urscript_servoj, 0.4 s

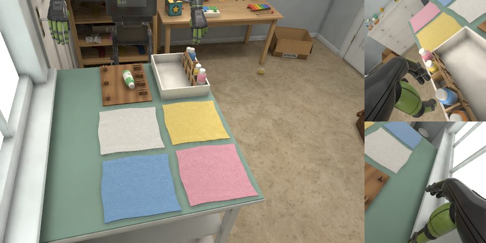R joints -16 147 9 108 119 -31 35, 500 -297 1062, 0 0 -100, 100 0 0, 96, tips 15 -12 123, 21 106 124, 4 106 125, -13 107 122, -28 104 102. L joints 106 74 -94 127 69 -77 59, 438 288 991, 0 0 -100, -100 -6 0, 39, tips 15 -20 124, 24 -74 126, 6 -74 126, -10 -40 66, -21 -39 60. Torso joints 360. Base. Camera 1691 -54 1682, -69 18 -70, 18 98 7
servoj([-0.2861, 2.5594, 0.1656, 1.8810, 2.0748, -0.5462, 0.6102]) # right
rq_move(0) # right
set_thumb([0.015, -0.012, 0.123]) # right
set_index([0.021, 0.106, 0.124]) # right
set_middle([0.004, 0.106, 0.125]) # right
set_ring([-0.013, 0.107, 0.122]) # right
set_little([-0.028, 0.104, 0.102]) # right
servoj([1.8575, 1.2893, -1.6350, 2.2176, 1.2126, -1.3402, 1.0340]) # left
rq_move(152) # left
set_thumb([0.015, -0.020, 0.124]) # left
set_index([0.024, -0.074, 0.126]) # left
set_middle([0.006, -0.074, 0.126]) # left
set_ring([-0.010, -0.040, 0.066]) # left
set_little([-0.021, -0.039, 0.060]) # left
set_torso([0.360])
set_base([0.000, 0.000, 0.0000])

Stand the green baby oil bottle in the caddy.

servoj([1.8461, 1.2457, -1.6268, 2.1992, 1.2287, -1.3123, 0.9976]) # left
rq_move(140) # left
set_thumb([0.015, -0.017, 0.124]) # left
set_index([0.024, -0.077, 0.126]) # left
set_middle([0.006, -0.076, 0.126]) # left
set_little([-0.021, -0.040, 0.059]) # left
set_base([0.000, 0.000, -0.0001])
